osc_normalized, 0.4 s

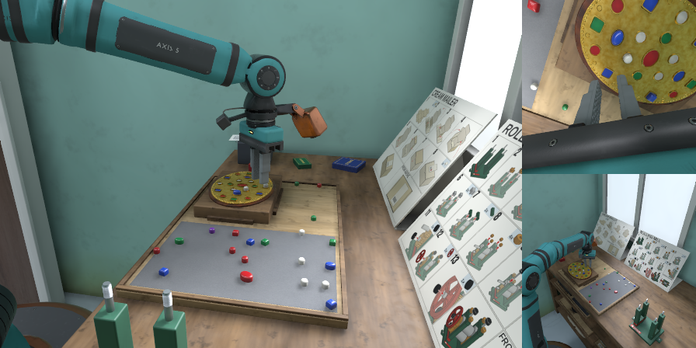R 460 472 96, 0 0 -100, -90 44 0, 22. Camera 858 -190 389, -48 80 -35, 86 52 1

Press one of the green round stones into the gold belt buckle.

[0.521, 0.051, -0.148, 0.002, 0.003, -0.164, 0.59]
